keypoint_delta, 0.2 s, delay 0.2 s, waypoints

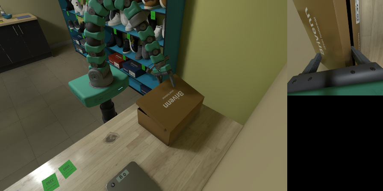R 134 557 727, 37 85 -36, -62 52 59, 89. Camera 750, -2 66 75, 100 3 0

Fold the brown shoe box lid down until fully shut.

R490530505500500500500500500
